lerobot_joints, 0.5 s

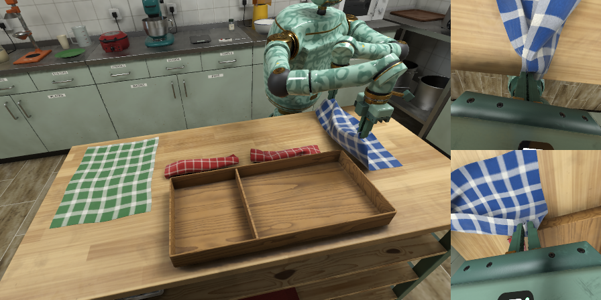R joints 97 49 -71 86 133 -130 23, 569 -310 128, -1 2 -100, 87 -48 -2, 9. L joints 94 -9 -81 106 130 -128 -54, 315 -105 90, -2 0 -100, -53 -85 1, 2. Torso joints 228. Base. Camera 837 -1034 606, -65 43 -63, 59 81 -6
{"right_j1.pos": 96.6, "right_j2.pos": 48.6, "right_j3.pos": -70.8, "right_j4.pos": 86.4, "right_j5.pos": 133.1, "right_j6.pos": -130.3, "right_j7.pos": 23.0, "right_grip.pos": 8, "left_j1.pos": 93.7, "left_j2.pos": -8.7, "left_j3.pos": -81.1, "left_j4.pos": 105.6, "left_j5.pos": 130.2, "left_j6.pos": -127.7, "left_j7.pos": -53.5, "left_grip.pos": 2, "t1.pos": 227.6, "forward.pos": 0.0, "left.pos": 0.0, "turn_left.pos": 0.0}

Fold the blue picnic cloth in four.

{"right_j1.pos": 97.4, "right_j2.pos": 43.9, "right_j3.pos": -71.6, "right_j4.pos": 82.9, "right_j5.pos": 131.5, "right_j6.pos": -129.9, "right_j7.pos": 24.1, "right_grip.pos": 4, "left_j1.pos": 93.7, "left_j2.pos": -6.0, "left_j3.pos": -81.2, "left_j4.pos": 107.8, "left_j5.pos": 130.0, "left_j6.pos": -127.6, "left_j7.pos": -53.8, "left_grip.pos": 0, "t1.pos": 227.6, "forward.pos": -0.1, "left.pos": 0.0, "turn_left.pos": 0.0}
